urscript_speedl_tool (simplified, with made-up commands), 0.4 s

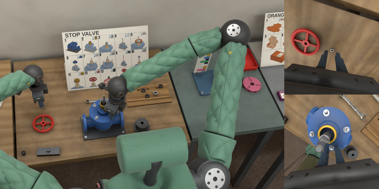R 15 1510 1047, -6 100 3, 46 0 89, 20. L -328 1605 1161, 7 100 2, -24 0 97, 25. Base. Camera 2437, 8 79 61, 100 -10 0

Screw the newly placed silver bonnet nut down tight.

right: speedl(in_tool([0.001, 0.004, 0.000, 0.12, 0.01, -1.82]), a=5)
right: rq_move(209)
left: speedl(in_tool([0.000, 0.000, 0.000, 0.00, 0.00, 0.00]), a=5)
left: rq_move(197)
set_base([0.000, 0.000, 0.000])
